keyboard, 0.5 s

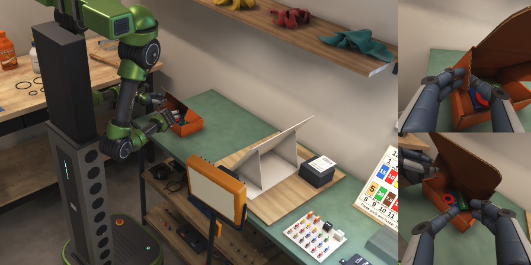R -81 1170 1745, 37 39 84, 88 -43 -19, 21, tips 0 -20 145, 12 18 146, -12 19 146. L -134 1199 1941, 93 21 30, 33 -12 -94, 0, tips 0 9 145, 12 -8 146, -12 -9 146. Base. Camera 1315, 3 59 81, 100 -5 0

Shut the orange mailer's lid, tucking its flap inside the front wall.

R> a23 r44 w15 k18 q5 l21
